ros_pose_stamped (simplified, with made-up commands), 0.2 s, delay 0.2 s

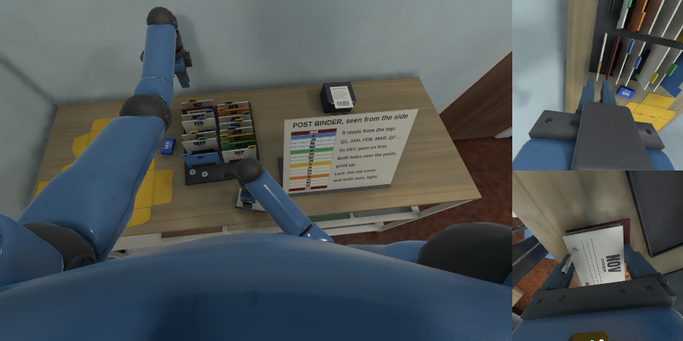R 352 19 30, 0 0 -100, 99 -17 0, 89. L 730 259 205, 5 1 -100, -99 -14 -5, 16. Base. Head 0 66. Camera 90 0 845, 41 0 -91, 0 -100 0
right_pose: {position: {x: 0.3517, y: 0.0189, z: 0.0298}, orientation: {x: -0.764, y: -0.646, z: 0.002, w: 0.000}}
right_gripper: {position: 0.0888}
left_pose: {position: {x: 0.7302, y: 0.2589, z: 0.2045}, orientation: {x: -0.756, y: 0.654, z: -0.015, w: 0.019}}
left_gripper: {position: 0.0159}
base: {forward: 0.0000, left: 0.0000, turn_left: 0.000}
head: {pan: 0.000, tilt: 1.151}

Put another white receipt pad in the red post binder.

right_pose: {position: {x: 0.3509, y: 0.0189, z: 0.0225}, orientation: {x: -0.764, y: -0.646, z: 0.003, w: 0.000}}
right_gripper: {position: 0.0940}
left_pose: {position: {x: 0.7302, y: 0.2590, z: 0.2044}, orientation: {x: -0.756, y: 0.654, z: -0.015, w: 0.019}}
